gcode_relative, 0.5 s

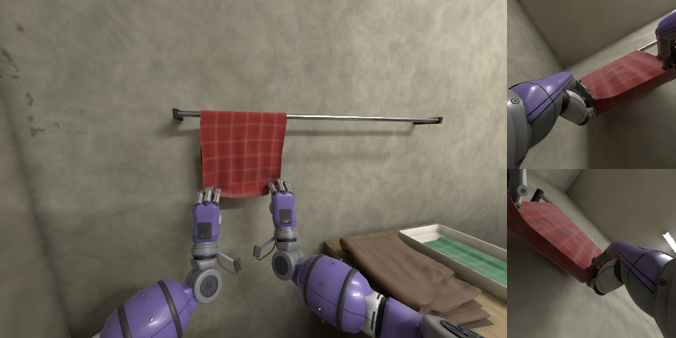R 731 -64 304, 94 8 34, -34 -2 94, 0, tips 16 46 121, 26 51 125, 5 54 125, -12 49 122. L 685 116 292, 94 8 34, 34 3 -94, 0, tips 16 -49 120, 24 -55 125, 5 -53 125, -13 -50 122. Base. Head 0 12. Camera 205 0 467, 98 0 -20, 0 -100 0

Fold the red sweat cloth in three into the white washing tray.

T1 M100 (thumb) 0.0 1.2 -0.3
T1 M100 (index) -0.2 -1.3 -0.1
T1 M100 (middle) -0.2 -1.1 -0.2
T1 M100 (ring) 0.0 -1.0 0.0
T2 M100 (middle) 0.2 0.9 -0.1
T2 M100 (ring) 0.0 1.1 0.0
